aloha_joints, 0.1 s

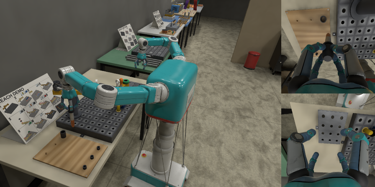R joints 84 83 -65 119 105 -92 -1, 395 -315 179, 0 1 -100, 54 84 1, 80, tips 0 -47 123, 47 0 123, 0 47 123, -47 0 123. L joints 88 91 -78 89 -75 92 -23, 456 495 190, 0 0 -100, 75 -66 0, 22, tips 0 16 123, 17 0 123, 0 -19 123, -18 0 122. Torso joints 379. Base. Camera -276 1207 868, 34 -79 -50, -90 -43 7
[1.533, 1.582, -1.360, 1.556, -1.313, 1.612, -0.408, 0.17, 0.000, 0.016, 0.123, 0.017, 0.000, 0.123, 0.000, -0.019, 0.123, -0.018, 0.000, 0.122, 1.471, 1.442, -1.136, 2.075, 1.836, -1.609, -0.021, 0.64, 0.000, -0.047, 0.123, 0.047, 0.000, 0.123, 0.000, 0.047, 0.123, -0.047, 0.000, 0.123, 0.379, 0.000, 0.000, 0.000]

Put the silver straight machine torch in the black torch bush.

[1.575, 1.670, -1.316, 1.753, -1.262, 1.662, -0.276, 0.05, 0.000, 0.000, 0.114, -0.008, -0.001, 0.108, -0.001, 0.006, 0.109, 0.004, -0.001, 0.110, 1.470, 1.442, -1.136, 2.076, 1.836, -1.608, -0.021, 0.64, 0.000, -0.047, 0.123, 0.047, 0.000, 0.123, 0.000, 0.047, 0.123, -0.047, 0.000, 0.123, 0.379, 0.000, 0.000, 0.000]
